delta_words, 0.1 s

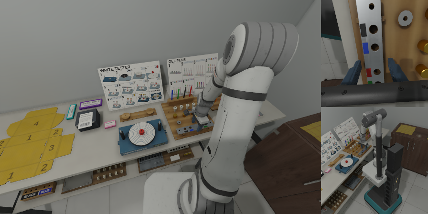R 222 648 439, 0 100 0, -27 0 96, 57. Base. Camera 1544, 0 74 68, 100 0 0

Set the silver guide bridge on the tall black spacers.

R down 17 tipaway 0 B500500500
